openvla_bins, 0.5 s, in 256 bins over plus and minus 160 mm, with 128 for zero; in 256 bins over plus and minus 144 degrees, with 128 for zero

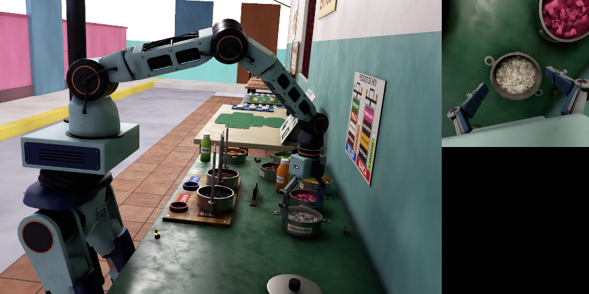R 248 200 1256, -7 96 25, 83 -9 55, 138. Base. Camera 548, 5 -97 -25

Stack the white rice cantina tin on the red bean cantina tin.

127 145 132 128 128 128 255 128 128 128
